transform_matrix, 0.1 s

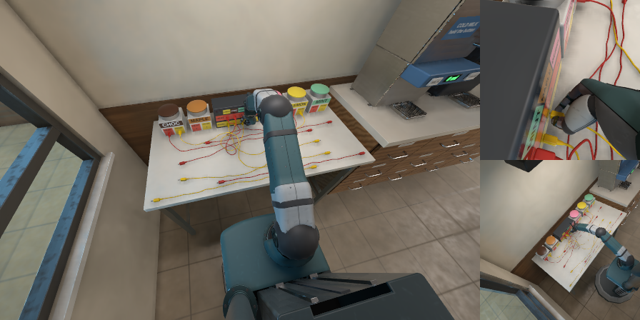R 773 -24 38, 53 52 -67, -13 -73 -67, 0, tips 12 37 123, 16 60 124, 7 45 62. Base. Head -12 55. Camera 8 158 733, 56 -12 -82, -21 -98 0
matrix: 0.838 -0.131 0.529 0.773 -0.443 -0.730 0.521 -0.024 0.318 -0.671 -0.670 0.038; gripper: 0.000; thumb: 0.012 0.037 0.123; index: 0.016 0.060 0.124; middle: 0.007 0.045 0.062
base: 0.000 0.000 0.000
head: -0.211 0.959

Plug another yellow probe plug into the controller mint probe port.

matrix: 0.836 -0.127 0.533 0.780 -0.443 -0.730 0.520 -0.022 0.324 -0.671 -0.667 0.037; thumb: 0.020 0.057 0.115; index: 0.020 0.037 0.114; middle: 0.007 0.045 0.063
head: -0.208 0.957
